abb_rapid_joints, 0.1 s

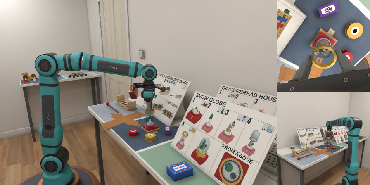R joints 53 0 101 0 79 -167, 420 -477 941, -1 0 -100, -91 -41 1, 59. Camera -527 -1125 1366, 77 59 -26, 60 -80 -4
MoveAbsJ [52.9,0.5,101.2,-0.3,78.7,-166.8], vmax, fine, tool0;
g_MoveTo 59.2;

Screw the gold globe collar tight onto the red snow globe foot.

MoveAbsJ [52.9,0.8,102.9,-0.3,76.7,-166.7], vmax, fine, tool0;
g_MoveTo 55.9;
